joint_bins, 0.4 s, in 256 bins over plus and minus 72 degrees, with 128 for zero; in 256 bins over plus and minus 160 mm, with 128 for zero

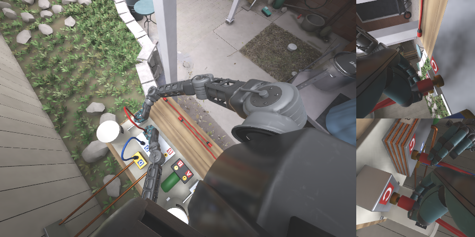R joints 38 30 -65 48 -36 60 -14, 570 -135 118, 67 63 -39, -69 72 -4, 15, tips 15 31 124, 22 64 125, 6 59 124, -10 43 55. L joints 18 17 -74 85 -52 -28 9, 455 -91 121, 90 2 -43, -2 100 2, 15, tips 12 -31 124, 21 -63 125, 5 -59 124, -10 -43 55. Torso joints 485. Base. Camera 186 -46 901, 15 -28 -95, -88 -48 0

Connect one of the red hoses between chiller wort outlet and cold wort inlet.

131 116 130 101 132 145 123 1 128 128 128 128 128 128 128 128 128 128 128 128 121 127 133 122 106 135 148 1 129 127 127 128 127 129 128 129 128 128 128 128 128 128 128 128
